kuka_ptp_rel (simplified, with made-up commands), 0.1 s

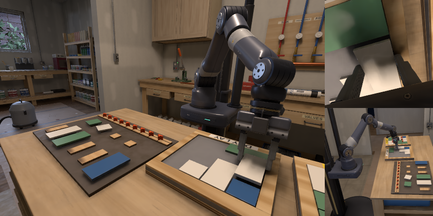R joints -41 54 63 -9 54 45, 532 372 52, 21 1 -98, -2 100 0, 54. Torso joints 514. Base. Camera 968 419 290, -75 -61 -27, -63 77 2

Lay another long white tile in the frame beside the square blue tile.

PTP_REL {A1 0.00, A2 0.22, A3 0.08, A4 -0.04, A5 -0.30, A6 0.06}
GRIP(44.7)
